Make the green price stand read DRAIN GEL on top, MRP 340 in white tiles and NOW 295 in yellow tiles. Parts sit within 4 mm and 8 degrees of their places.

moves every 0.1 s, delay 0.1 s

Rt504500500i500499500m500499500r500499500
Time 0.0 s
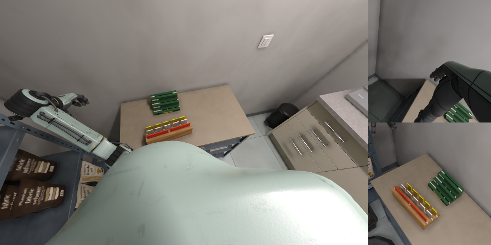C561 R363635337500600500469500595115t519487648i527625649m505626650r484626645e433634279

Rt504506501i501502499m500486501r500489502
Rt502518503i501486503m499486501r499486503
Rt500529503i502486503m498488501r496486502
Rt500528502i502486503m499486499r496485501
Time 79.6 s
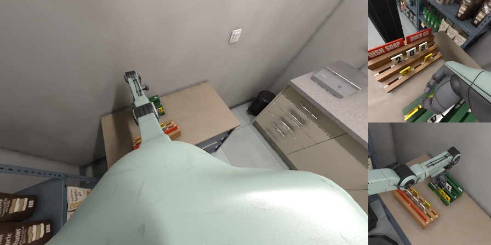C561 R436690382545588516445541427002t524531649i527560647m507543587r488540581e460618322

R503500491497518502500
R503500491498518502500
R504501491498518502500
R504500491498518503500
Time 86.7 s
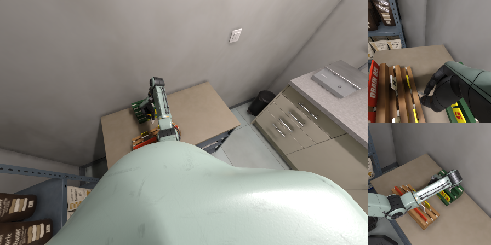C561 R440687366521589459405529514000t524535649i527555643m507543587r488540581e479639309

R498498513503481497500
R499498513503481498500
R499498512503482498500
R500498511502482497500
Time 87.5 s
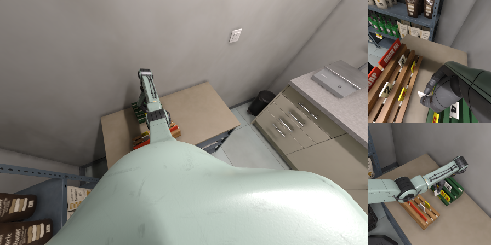C561 R440686377544588483413537466000t524535649i527555643m507543587r488540581e469624321

R501498509502481497500
R502499509503481497500
R502499508503482496500
R502499508502481496500
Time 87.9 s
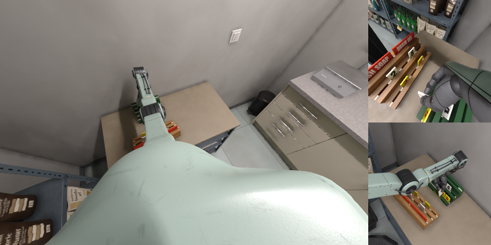C561 R441686382550586500428542445000t524535649i527555643m507543587r488540581e464617324

R503499508502481497500
R503499508502482497500
R503500507502482497500
R503500507501481496500
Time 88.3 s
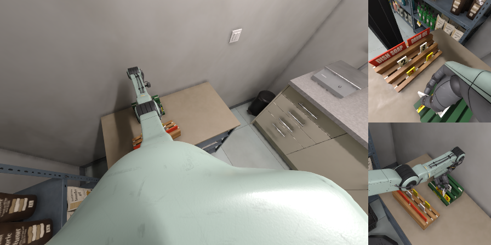C561 R443685386552584517448547428000t524535649i527555643m507543587r488540581e460614324

R503500507501481496500
R503499507502482497500
R504501506501482497500
R504501507501481496500
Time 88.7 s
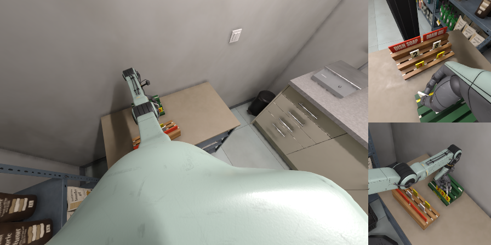C561 R444685390549581533473550418000t524535649i527555643m507543587r488540581e458616322

R504501507502481496500
R503502506501481497500
R503501507501482497500
R504502507501482496500
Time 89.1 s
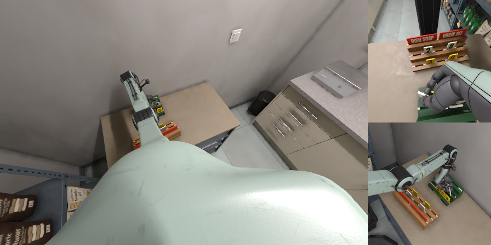C561 R445686394541578547500552415000t524535649i527555643m507543587r488540581e457621318

R504503507501481496500
R503504507501481497500
R501506507500483497500
R500507507500485497500
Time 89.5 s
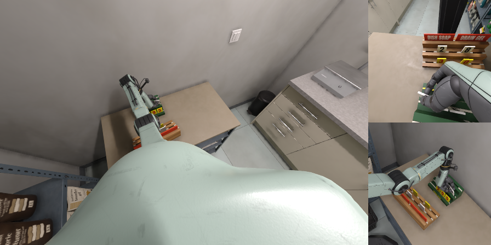C561 R446687398529576558526552419000t524535649i527555643m507543587r488540581e458627314

R500506504500490498500
R500504502
R500502501500499500500
hold
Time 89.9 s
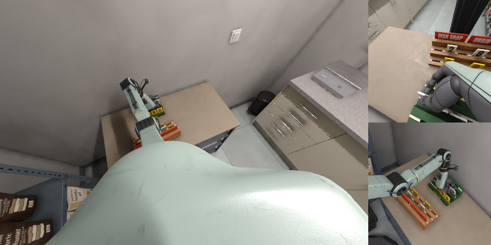C561 R446689400522575562540551424000t524535649i527555643m507543587r488540581e458628312

hold
hold
hold
R498503501
R497507502
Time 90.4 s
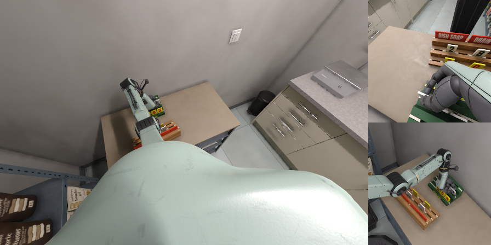C561 R446690400522575562540551424000t524535649i527555643m507543587r488540581e458628312

R497507502
R499506501
R499506501
R500506501
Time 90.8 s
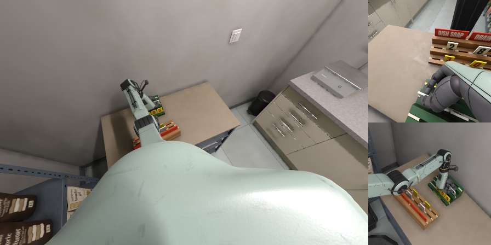C561 R445692401522575562540551424000t524535649i527555643m507543587r488540581e457627313

R499505503
R498504505
R497505505
R498505503
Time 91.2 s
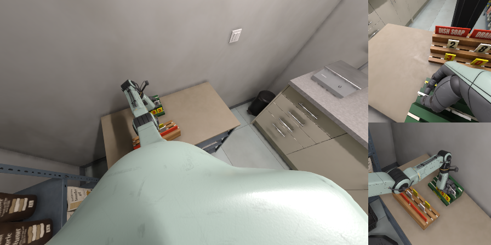C561 R444695402522575562540551424000t524535649i527555643m507543587r488540581e456624315

R499503503
R500503502
hold
hold
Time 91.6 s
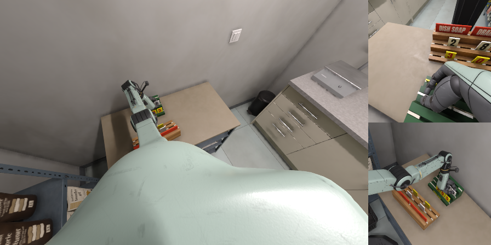C561 R444697403522575562540551424000t524534649i527555643m507543587r488540581e455620317

hold
Rt502492500i500502501
Rt504492500i500502502
Rt505492500
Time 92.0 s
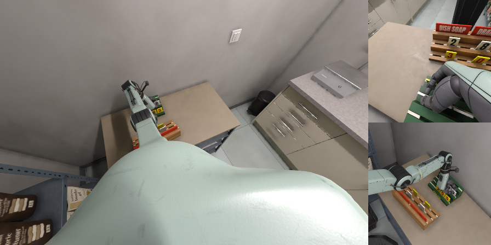C561 R444697403522575562540551424000t524533650i527555643m507543587r488540581e455620317

Rt500499499i500502501
Rt497503499i500503501
hold
Rt498503500
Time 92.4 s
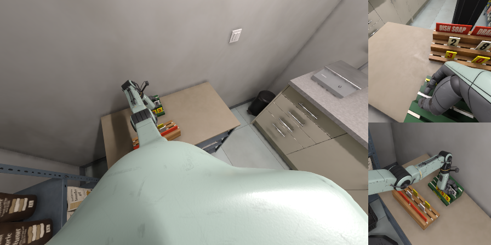C561 R444697403522575562540551424004t526528649i527559646m507543587r488540581e455620317

hold
hold
hold
R499490499500501500500
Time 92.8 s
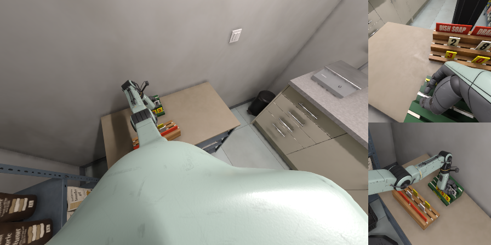C561 R444697403522575562540551424002t525530649i527560646m507543587r488540581e455620317

R499481498500503501500
R498484495501509502500
R497494491502515503500
R496499489503518504500i500500501
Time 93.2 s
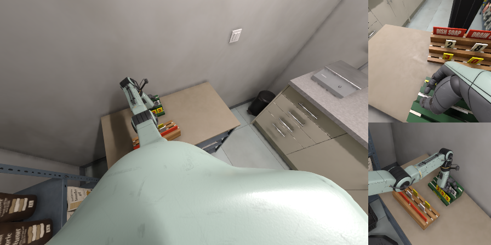C561 R443691402525575561534552422002t525531649i527560646m507543587r488540581e455622317

R496500489503518505500
R496500489502518505500
R497500489502518505500
R497500488502518505500
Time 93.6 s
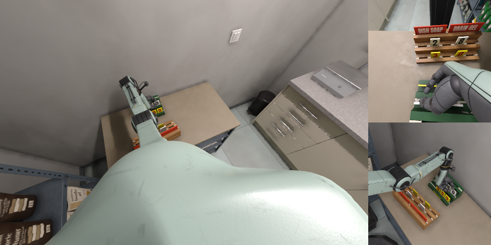C561 R442691397536575556509557418002t525531649i527560647m507543587r488540581e456622316

R497500488501518505500
R496500488501518504500
R496500488501518504500
R497501487501518505500
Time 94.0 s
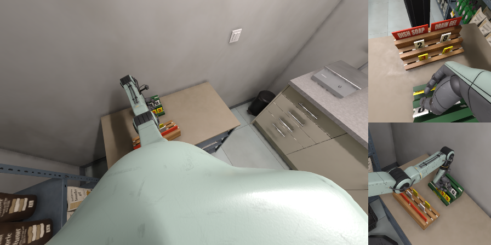C561 R441691391545576547482559421002t525531649i527560647m507543587r488540581e457623316

R498501487501518505500
R499501487501518505500
R498499487501518505500
R498500486501518505500
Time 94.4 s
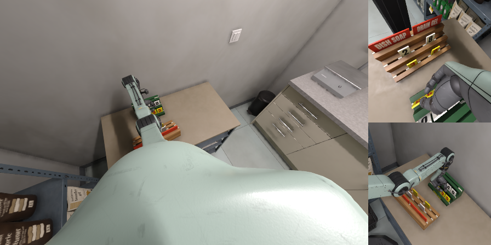C561 R440691385551579535457558431002t525531649i527560647m507543587r488540581e460627314

R498500486501517505500
R499500486500517505500
R499499486500518505500
R499499485500518505500
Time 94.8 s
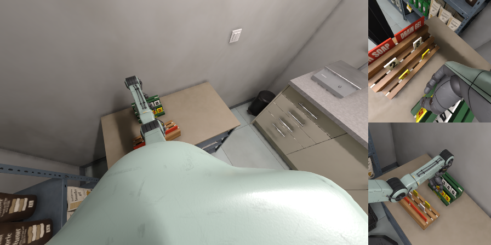C561 R439691378552582522436555446002t525531649i527560647m507543587r488540581e464633310

R499499484500518504500
R499499485500518504500
R499499485500518505500
R499499484500518505500
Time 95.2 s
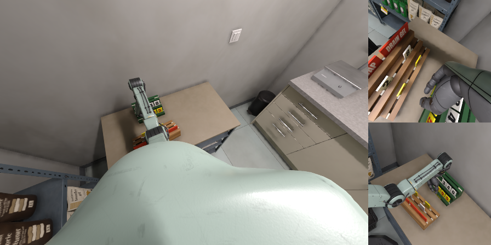C561 R438691371551586508420550466002t525531649i527560647m507543587r488540581e468639305

R500498483499518505500
R500497483499518504500
R500497483499518504500
R500497482499518504500
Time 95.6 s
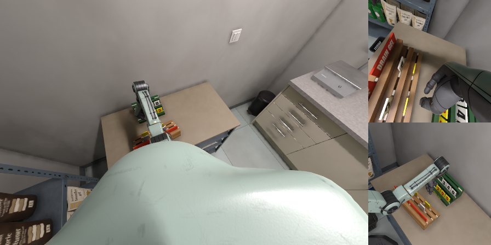C561 R438690363544589494411544490002t525531649i527560647m507543587r488540581e472646298

R500497481499518504500
R500497481500518504500
R501496481499518504500
R501496481499518504500
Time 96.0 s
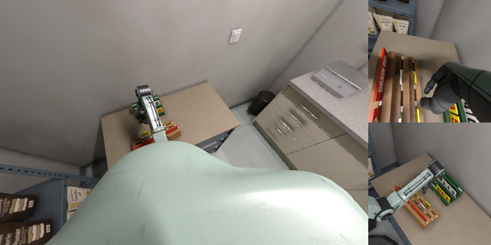C561 R437689355535592483409538515002t525531649i527560647m507543587r488540581e477652289

R501495480499518504500
R501495479499518504500
R501494479499518504500
R501494478498518503500
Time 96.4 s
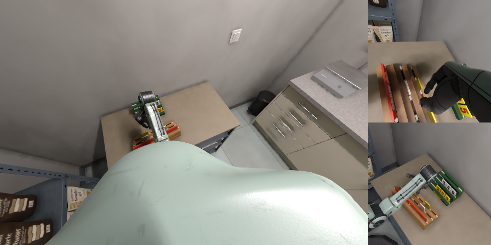C561 R437686344521594473415532543002t525531649i527560647m507543587r488540581e483658276

R501493478498518503500
R501493478498518503500
R501492477498518503500
R501491476498518503500
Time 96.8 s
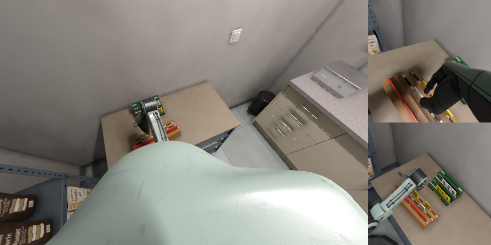C561 R437684335510594467427529562002t525531649i527560647m507543587r488540581e486661268

R502491476498518503500
R502492477498516503500
R501494479498514502500
R500497486499509501500
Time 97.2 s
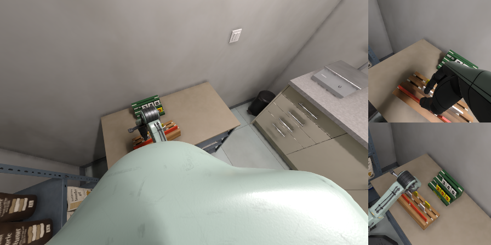C561 R437680325496593464444527578002t525531649i527560647m507543587r488540581e490663257

R500500494499504501500
hold
R500501500
hold
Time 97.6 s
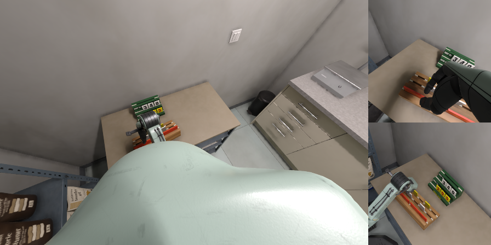C561 R437679321491593464451528583002t525531649i527560647m507543587r488540581e492664253

hold
hold
hold
R501512500
